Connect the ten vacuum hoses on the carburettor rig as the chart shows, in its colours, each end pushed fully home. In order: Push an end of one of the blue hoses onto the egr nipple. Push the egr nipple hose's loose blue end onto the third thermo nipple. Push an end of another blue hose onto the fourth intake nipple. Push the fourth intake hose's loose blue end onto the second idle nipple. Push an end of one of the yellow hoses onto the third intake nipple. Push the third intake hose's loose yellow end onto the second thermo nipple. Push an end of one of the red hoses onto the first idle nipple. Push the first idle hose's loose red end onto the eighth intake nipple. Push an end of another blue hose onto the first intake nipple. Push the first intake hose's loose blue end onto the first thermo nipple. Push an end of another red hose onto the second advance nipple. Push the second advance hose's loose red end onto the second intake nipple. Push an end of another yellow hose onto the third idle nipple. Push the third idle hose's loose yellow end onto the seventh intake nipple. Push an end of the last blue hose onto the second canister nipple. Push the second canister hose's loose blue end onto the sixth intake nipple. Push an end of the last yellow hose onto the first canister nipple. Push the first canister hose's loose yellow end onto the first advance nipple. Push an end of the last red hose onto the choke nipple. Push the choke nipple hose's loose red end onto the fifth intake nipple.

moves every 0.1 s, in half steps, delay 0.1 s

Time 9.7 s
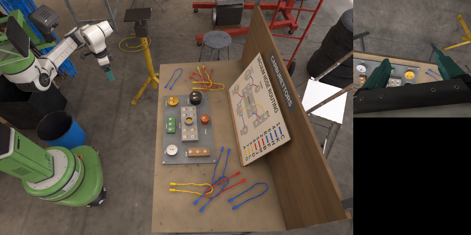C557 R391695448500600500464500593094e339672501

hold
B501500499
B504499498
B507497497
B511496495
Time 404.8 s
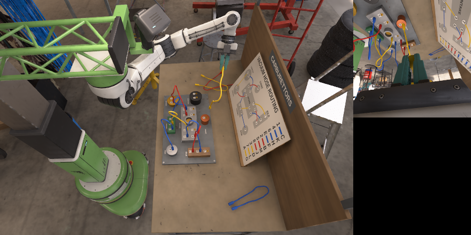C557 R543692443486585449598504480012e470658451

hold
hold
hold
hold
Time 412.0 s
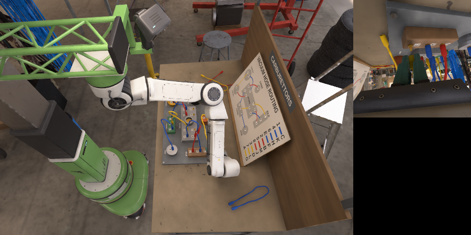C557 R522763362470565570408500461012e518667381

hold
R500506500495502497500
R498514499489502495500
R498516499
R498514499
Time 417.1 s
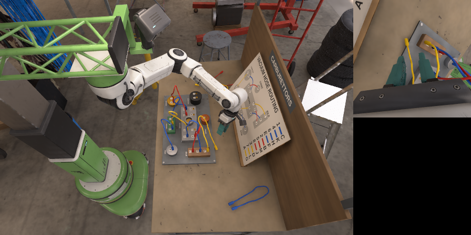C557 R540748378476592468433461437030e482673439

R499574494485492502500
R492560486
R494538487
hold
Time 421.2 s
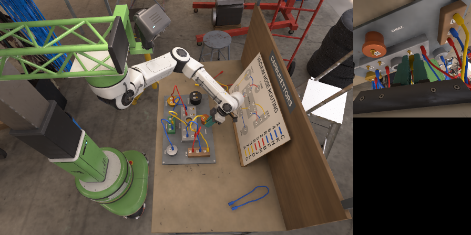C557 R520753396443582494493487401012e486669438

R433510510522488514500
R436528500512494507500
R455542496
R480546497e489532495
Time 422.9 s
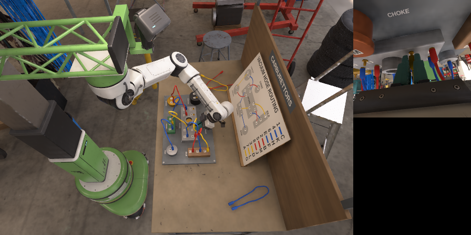C557 R505766398435576499501500400012e483675437

R501526498
R501530498
hold
R501520498
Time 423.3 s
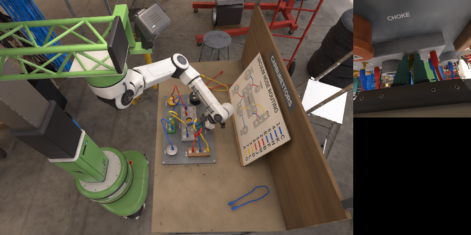C557 R505768398433574500500500400012e484676436

R500510500
R500500500
R500498500
hold
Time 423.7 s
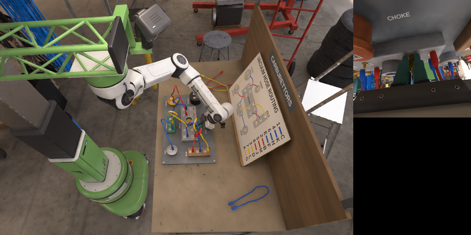C557 R505768398435576500500500400012e483676437

hold
R501498498500500500514
hold
hold
hold
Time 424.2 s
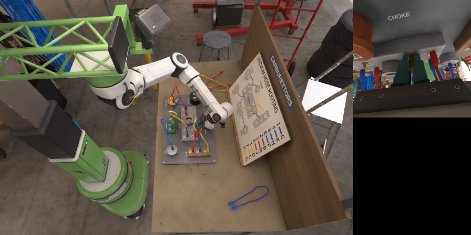C557 R505768398435576500501500400014e483676437

hold
hold
R507488500
R521468501
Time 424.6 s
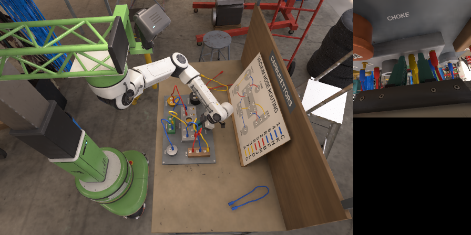C557 R506767397435576500501500400026e483676437

R537446497498502499504
R549426493496504500500e524466496
R552422485488510500500
R546430479482520498500
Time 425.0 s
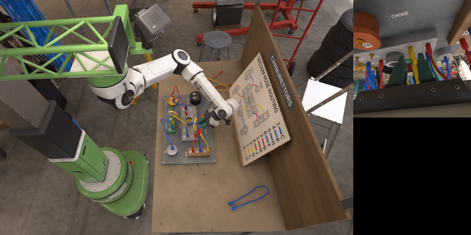C557 R513757397436576500499499400026e487670437

R540446470476526497500
R539460463474528496500
R536474457474528496500
R532480452474528496500
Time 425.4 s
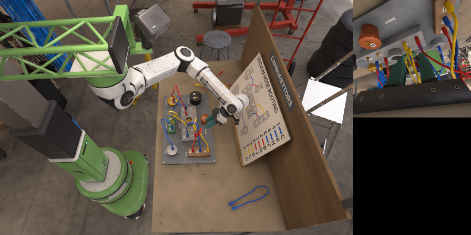C557 R522745391437578498482483403030e492665434

R526486450474528496500
R523492448474528496500
R524496447474528496500
R526496448475528494500
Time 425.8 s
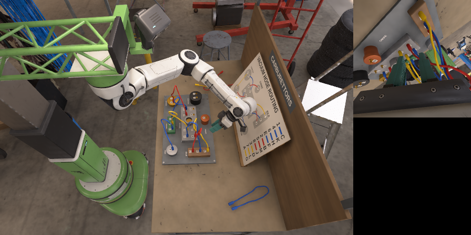C557 R528742380439579496462467414030e497666428

R523496448475528494500
R518498448475528494500
R516498448475528494500
R514498447477530495500
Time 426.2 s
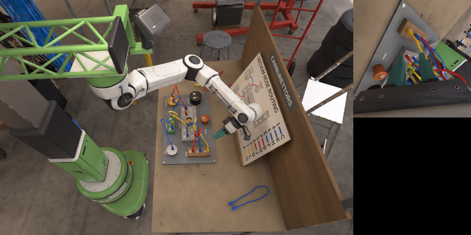C557 R533741369441581494444454431030e502668421

R514498447477530495500
R514500447475528494500e515518469
R516500448476528492500e512518470
R516500448476530492500
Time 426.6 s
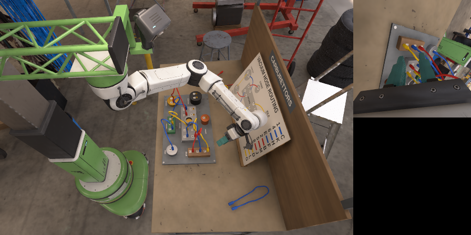C557 R536741358443582493430446454030e505670415

R514500447478530493500
R511500448478528493500
R508500446476530492500
R508500449476530492500
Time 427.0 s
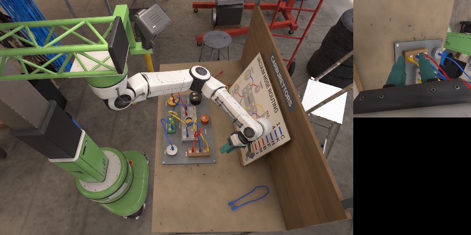C557 R539741347445583491420444479030e508673407

R508500449478530493500
R508500449478530493500
R508500446478530493500
R509502447479530492500
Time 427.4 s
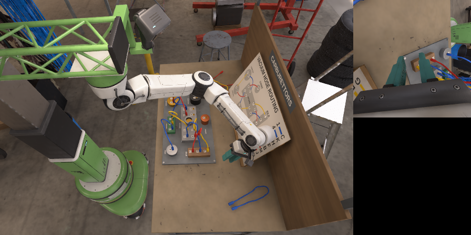C557 R541741336447584490415447507030e511674400

R509502447478530491500
R508502449478530491500
R511502448479530492500
R516504448479530492500
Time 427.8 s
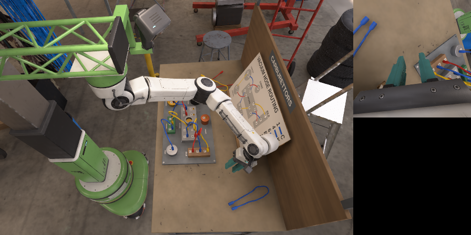C557 R543742325449585487417456534030e513675392

R520504449479530492500
R523504448479530492500
R523508448480532490500
R522514450480532490500
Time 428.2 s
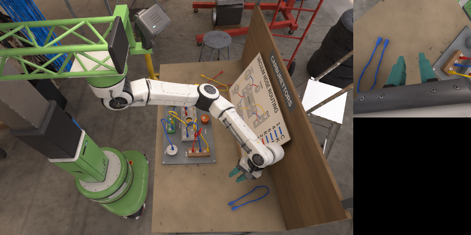C557 R547742314451586486425467558030e515675382

R521520452480530490500
R519526455480530490500
R514534462480532490500
R512542470480532490500
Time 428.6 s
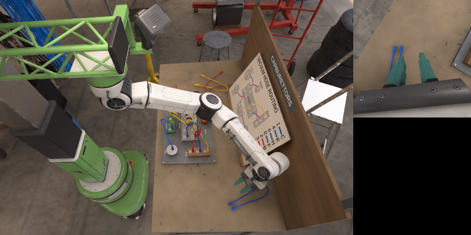C557 R551747303454587484439482577030e516676369

R508552476483530489500
R502562478483526489500
R496566481488520493500
R488562485493510496500
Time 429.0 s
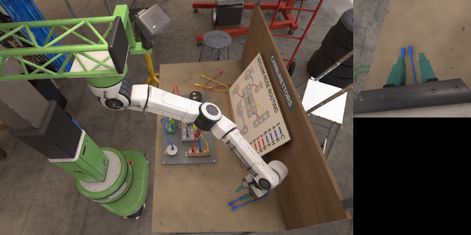C557 R553758298456588482457497590030e514680359

R486544492
R492520497
hold
hold
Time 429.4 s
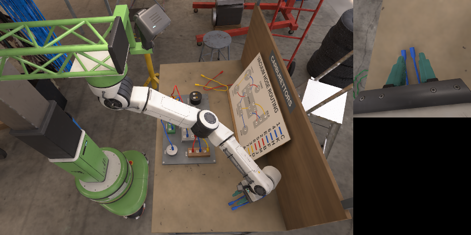C557 R551767296457588482461500592030e512683354

hold
R494520506500498500500
R489540510500496500500
R482548506
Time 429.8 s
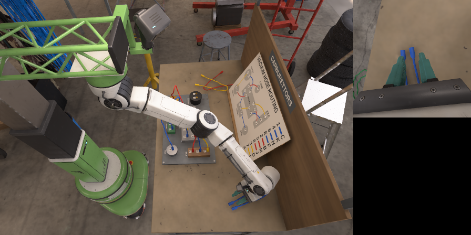C557 R550770296457588481460500592030e511684355

R482540496
R481534493
R487528494
R490522496
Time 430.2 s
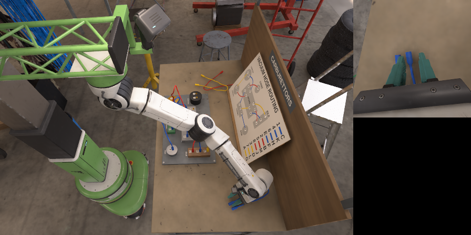C557 R546778296457588481460500591030e509688353

R492516495500500500486
R496508495
R500502493
R501500494
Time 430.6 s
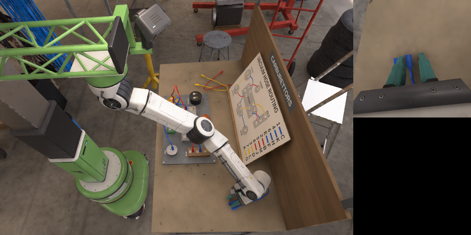C557 R545781295457588481459500591027e507690350

hold
hold
R500500500500500500484
hold
